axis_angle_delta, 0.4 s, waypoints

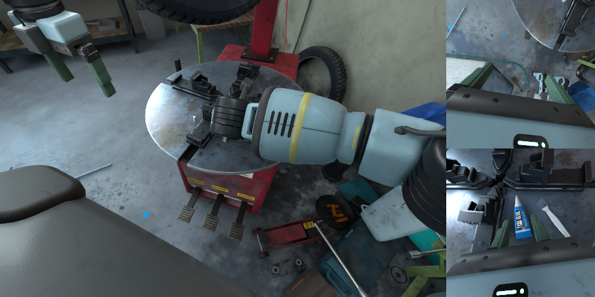R 605 171 775, 66 17 -73, 26 -97 1, 42. L 411 434 954, 0 0 -100, 0 -100 0, 110. Camera 217 32 1183, 55 26 -79, 43 -90 0

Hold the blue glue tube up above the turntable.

right position: 0.4 0.1 -0.6
